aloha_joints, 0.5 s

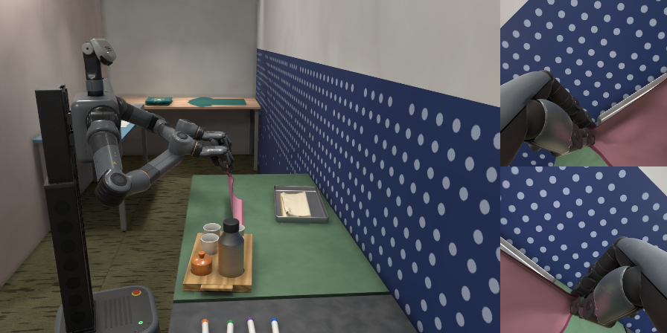R joints -3 61 -22 138 -11 -70 74, 523 -281 239, 50 -13 -86, 83 -23 51, 0, tips 17 36 124, 24 51 125, 6 47 124, -14 43 56. L joints 53 40 -70 116 -4 -69 81, 584 -50 237, 49 -14 -86, -83 23 -51, 0, tips 16 -40 124, 24 -52 125, 6 -50 124, -14 -43 56. Torso joints 666. Base. Camera 84 -1716 736, 33 89 -31, 94 -34 2
[0.920, 0.694, -1.221, 2.022, -0.069, -1.200, 1.412, 0.00, 0.016, -0.040, 0.124, 0.024, -0.052, 0.125, 0.006, -0.050, 0.124, -0.014, -0.043, 0.056, -0.061, 1.063, -0.382, 2.416, -0.197, -1.225, 1.297, 0.00, 0.017, 0.036, 0.124, 0.024, 0.051, 0.125, 0.006, 0.047, 0.124, -0.014, 0.043, 0.056, 0.666, 0.000, 0.000, 0.000]

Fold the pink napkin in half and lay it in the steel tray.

[1.066, 0.755, -1.043, 2.032, 0.410, -1.321, 1.225, 0.00, 0.019, -0.053, 0.120, 0.023, -0.043, 0.123, 0.006, -0.047, 0.123, -0.013, -0.043, 0.056, 0.368, 1.040, -0.384, 2.369, 0.315, -1.525, 1.119, 0.00, 0.018, 0.049, 0.120, 0.023, 0.043, 0.123, 0.006, 0.042, 0.121, -0.013, 0.043, 0.057, 0.667, 0.000, 0.000, 0.000]
